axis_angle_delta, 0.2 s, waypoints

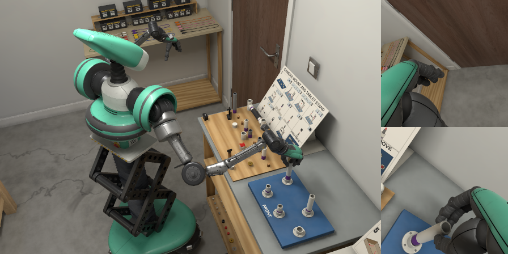R 310 -700 147, 2 -4 -100, 82 -58 4, 12, tips 14 34 123, 24 62 125, 6 60 124, -10 43 56, -22 42 51. L 533 157 307, 0 0 -100, -100 0 0, 96, tips 15 12 123, 21 -106 124, 4 -106 125, -13 -107 122, -28 -104 102. Base. Camera -707 -1075 1298, 55 51 -66, 63 -77 -7

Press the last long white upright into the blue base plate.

right position: -0.1 0.0 -0.8; gripper: 0.0; thumb: 0.2 1.8 -0.6; index: -0.2 -1.2 -0.4; middle: 0.0 -0.7 -0.3; ring: 0.0 0.0 0.0; little: 0.1 -0.1 0.1
left position: 0.0 0.0 0.0
base: 0.0 0.0 0.0
